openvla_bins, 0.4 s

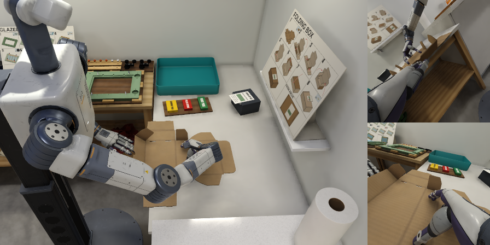R 3 154 1354, -48 60 64, -2 -73 68, 96, tips 18 -15 122, 24 106 124, 8 107 125, -10 40 66, -22 39 60. L -318 151 1406, 28 77 57, -90 0 44, 30, tips 56 -104 74, 27 -144 97, 5 -154 102, -17 -142 102, -39 -121 88. Base. Camera 1854, 1 -73 -68

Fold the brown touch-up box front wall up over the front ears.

128 128 129 128 128 128 242 126 130 128 128 128 128 128 128 128 128 128 128 128 128 128 138 126 122 127 132 127 80 128 128 128 128 128 128 128 128 128 128 128 128 128 128 128 128 128 128
